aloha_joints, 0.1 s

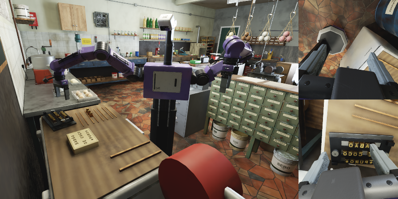R joints 136 29 -79 83 65 -78 130, 218 -729 165, 0 -1 -100, 43 90 -1, 94. L joints 170 55 36 111 -10 -118 138, 400 290 338, 0 0 -100, 87 -50 0, 94. Torso joints 753. Base. Camera 1220 -46 562, -93 -6 -36, -8 100 3
[2.970, 0.968, 0.627, 1.943, -0.171, -2.066, 2.407, 1.00, 2.367, 0.506, -1.382, 1.455, 1.136, -1.367, 2.261, 1.00, 0.753, 0.000, 0.000, 0.000]

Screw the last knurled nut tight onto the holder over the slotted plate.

[2.970, 0.969, 0.627, 1.946, -0.173, -2.063, 2.407, 1.00, 2.389, 0.366, -1.401, 1.693, 1.143, -1.299, 2.158, 1.00, 0.754, 0.000, 0.000, 0.000]
